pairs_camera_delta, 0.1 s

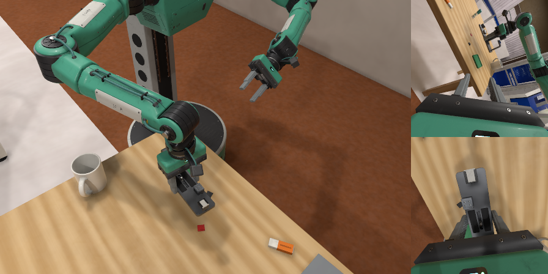R -54 117 830, 2 72 69, -82 41 -40, 56. L 140 -143 1036, -61 75 -26, -64 -66 -39, 45. Camera 1573, 0 -70 -71

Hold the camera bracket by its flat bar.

R: position x=+15 y=-27 z=+21 rotation rx=+0.3 ry=-0.1 rz=-0.1 grip=-10 | L: position x=-10 y=+14 z=+6 rotation rx=+2.8 ry=-12.1 rz=+6.7
